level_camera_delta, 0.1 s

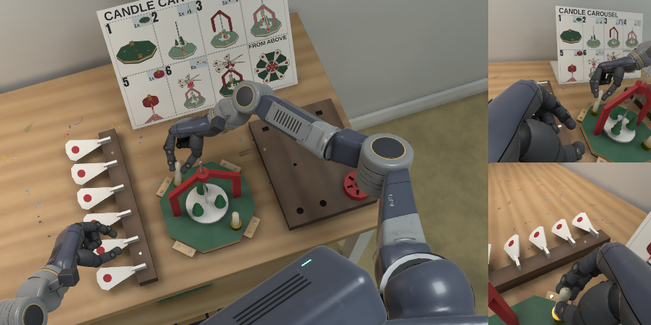R -151 1237 597, -27 78 -56, -90 0 44, 6, tips 15 34 124, 24 55 126, 7 55 125, -11 43 56, -22 42 51. L -253 1125 383, 65 70 28, 32 9 -94, 8, tips 15 -31 124, 16 -63 125, 6 -44 75, -10 -40 66, -21 -39 60. Base. Camera 1307, -1 90 44, 100 1 0

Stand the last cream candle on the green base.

R500502500501499499494t501509497i498494498m500498499r500500500l501500500 L500500500500500500501t500500500i499500501m500500500r500500500l500500501 B500500500
